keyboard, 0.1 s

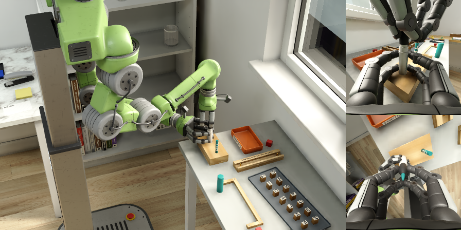R 126 1250 1551, 0 100 1, -3 1 -100, 11, tips 18 -13 146, 18 14 145, -18 5 145, -18 -5 145. L 140 1313 1553, 81 0 -59, -59 0 -81, 12, tips 18 14 145, 18 -14 145, -18 -15 146, -18 14 145. Base. Camera 1382, 0 61 79, 100 1 0

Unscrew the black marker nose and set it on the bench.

R> d2 s4 q12 x11 L> x12
